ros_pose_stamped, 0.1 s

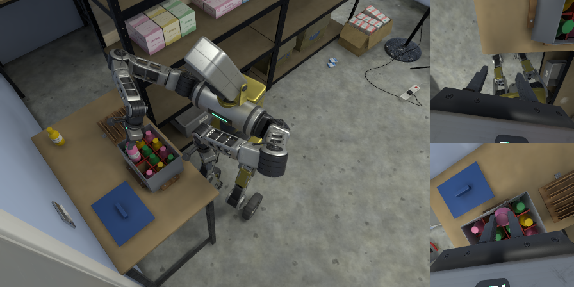R 390 -273 219, 33 -18 -93, -48 -87 0, 25. L 260 30 190, 0 0 -100, -48 -87 0, 60. Base. Camera 714 424 1295, -42 -32 -85, -58 82 -2
right_pose: {position: {x: 0.3896, y: -0.2725, z: 0.2191}, orientation: {x: 0.950, y: -0.246, z: 0.187, w: 0.049}}
right_gripper: {position: 0.0249}
left_pose: {position: {x: 0.2604, y: 0.0301, z: 0.1903}, orientation: {x: 0.968, y: -0.250, z: -0.001, w: 0.001}}
left_gripper: {position: 0.0603}
base: {forward: 0.0000, left: 0.0000, turn_left: 0.000}

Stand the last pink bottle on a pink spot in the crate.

right_pose: {position: {x: 0.3897, y: -0.2727, z: 0.1849}, orientation: {x: 0.950, y: -0.245, z: 0.186, w: 0.049}}
right_gripper: {position: 0.0208}
left_pose: {position: {x: 0.2603, y: 0.0302, z: 0.1902}, orientation: {x: 0.968, y: -0.250, z: -0.001, w: 0.001}}
